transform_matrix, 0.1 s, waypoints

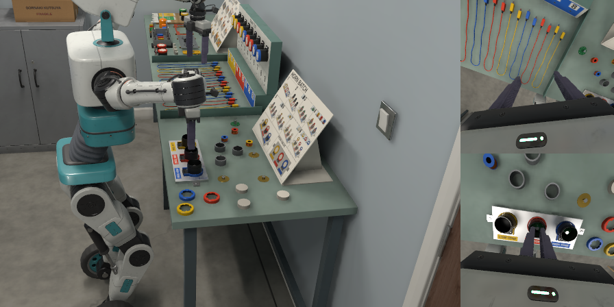R 316 -194 72, 1 0 -100, -14 -99 0, 14. L 461 264 234, 0 1 -100, 39 -92 -1, 90. Base. Camera -80 -1683 937, 30 81 -50, 95 -32 5
right matrix: 0.990 -0.138 0.006 0.316 -0.138 -0.990 0.000 -0.194 0.006 -0.001 -1.000 0.072; gripper: 0.014
left matrix: 0.922 0.387 -0.004 0.461 0.387 -0.922 0.006 0.264 -0.002 -0.007 -1.000 0.234; gripper: 0.090
base: 0.000 0.000 0.000

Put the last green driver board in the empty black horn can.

right matrix: 0.991 -0.132 -0.001 0.317 -0.132 -0.991 -0.003 -0.210 -0.001 0.003 -1.000 0.099; gripper: 0.054
left matrix: 0.957 0.289 0.001 0.483 0.289 -0.957 -0.001 0.226 0.000 0.001 -1.000 0.205; gripper: 0.050
